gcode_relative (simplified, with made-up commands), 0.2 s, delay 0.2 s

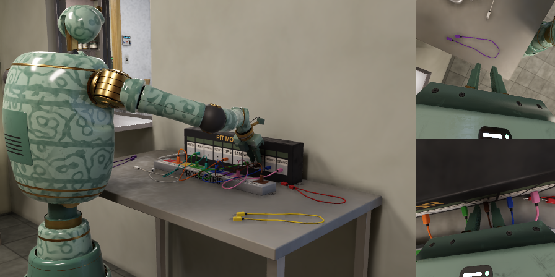R 667 -322 903, 52 1 -86, 1 -100 0, 23. L 370 368 1084, 7 -29 -96, -97 -23 0, 23. Base. Camera -766 -1448 1311, 71 69 -18, 70 -72 0

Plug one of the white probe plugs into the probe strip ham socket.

T1 G91 G1 X-17.9 Y13.5 Z33.5 A0.1 B0.5 C3.1 S22.9
